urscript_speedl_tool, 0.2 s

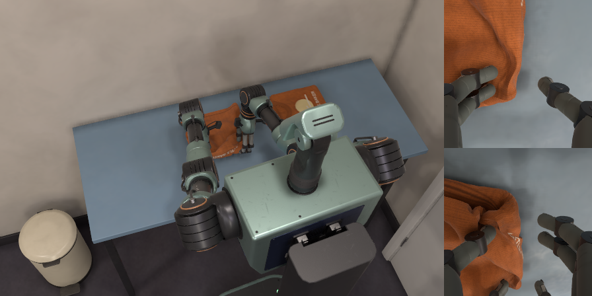R 86 1568 1048, -13 97 -22, 28 -17 -94, 47, tips 0 -34 146, 12 30 147, -12 31 147. L -40 1567 1009, 23 97 -10, 29 -17 -94, 47, tips 0 32 146, 12 -30 147, -12 -34 146. Base. Camera 1616, 1 84 55, 100 -1 0

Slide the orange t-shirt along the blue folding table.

speedl(in_tool([-0.008, -0.001, -0.072, 0.01, 0.04, -0.04]), a=5) # right
rq_move(163) # right
set_thumb([0.000, 0.009, 0.000]) # right
set_index([0.000, 0.000, 0.000]) # right
set_middle([0.000, 0.000, 0.000]) # right
speedl(in_tool([0.005, -0.002, -0.075, 0.01, -0.05, -0.01]), a=5) # left
rq_move(163) # left
set_thumb([0.000, 0.000, 0.000]) # left
set_index([0.000, 0.000, 0.000]) # left
set_middle([0.000, 0.014, -0.005]) # left
set_base([0.000, 0.000, 0.00])
